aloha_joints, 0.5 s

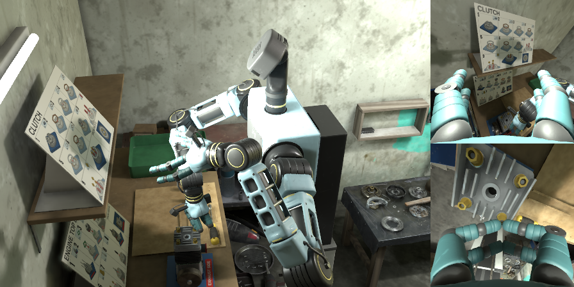R joints 66 15 -92 108 70 -91 165, 305 21 207, -9 -3 -100, 32 -95 0, 0, tips 19 -9 109, 19 8 108, -19 5 108, -19 -5 107. L joints 11 70 41 143 -80 68 -58, 384 204 640, 74 -59 -32, -54 -81 23, 112, tips 19 66 131, 19 -66 131, -19 -66 131, -19 66 131. Torso joints 866. Base. Camera 399 1167 1305, -11 -83 -55, -99 16 -3
[0.192, 1.217, 0.709, 2.503, -1.395, 1.191, -1.011, 1.00, 0.019, 0.066, 0.131, 0.019, -0.066, 0.131, -0.019, -0.066, 0.131, -0.019, 0.066, 0.131, 1.148, 0.260, -1.610, 1.887, 1.226, -1.581, 2.877, 0.00, 0.019, -0.009, 0.109, 0.019, 0.008, 0.108, -0.019, 0.005, 0.108, -0.019, -0.005, 0.107, 0.866, 0.000, 0.000, 0.000]

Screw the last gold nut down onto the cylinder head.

[0.197, 1.224, 0.709, 2.502, -1.391, 1.189, -1.008, 1.00, 0.019, 0.066, 0.131, 0.019, -0.066, 0.131, -0.019, -0.066, 0.131, -0.019, 0.066, 0.131, 1.278, 0.244, -1.721, 1.884, 1.260, -1.543, 1.909, 0.14, 0.019, -0.017, 0.109, 0.019, 0.015, 0.109, -0.019, 0.014, 0.109, -0.019, -0.013, 0.108, 0.865, 0.000, 0.000, 0.000]
